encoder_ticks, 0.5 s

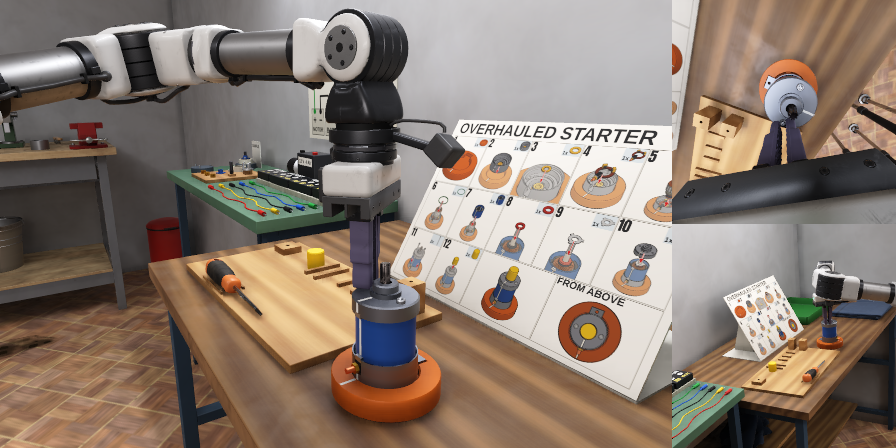R joints -17 102 90 109 79 86 -19, 614 -292 122, 0 -1 -100, -95 -31 0, 8. Torso joints 607. Camera 241 -568 298, 74 63 -25, 64 -77 -2
1854,3203,3069,3284,2947,3029,1828,8,607

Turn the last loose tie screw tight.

1855,3169,3045,3275,2973,3061,2442,0,607
